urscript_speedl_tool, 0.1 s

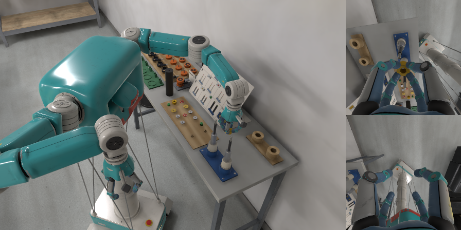R -149 683 450, 0 100 0, -92 0 39, 62, tips 0 -38 123, 38 0 123, 0 38 123, -38 0 123. L 232 835 822, 0 100 0, -45 0 -90, 21, tips 0 16 123, 17 0 122, 0 -18 123, -17 0 123. Base. Camera 1120, -1 67 74, 100 1 0

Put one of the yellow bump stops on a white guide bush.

speedl(in_tool([0.000, 0.000, 0.000, 0.00, 0.00, 0.00]), a=5) # right
rq_move(129) # right
set_thumb([0.000, 0.000, 0.000]) # right
set_index([0.000, 0.000, 0.000]) # right
set_middle([0.000, 0.000, 0.000]) # right
set_ring([0.000, 0.000, 0.000]) # right
speedl(in_tool([0.043, 0.008, 0.006, 0.00, 0.00, 0.00]), a=5) # left
rq_move(243) # left
set_thumb([0.000, 0.000, 0.000]) # left
set_index([0.000, 0.000, 0.000]) # left
set_middle([0.000, 0.000, 0.000]) # left
set_ring([0.000, 0.000, 0.000]) # left
set_base([0.000, 0.000, 0.00])
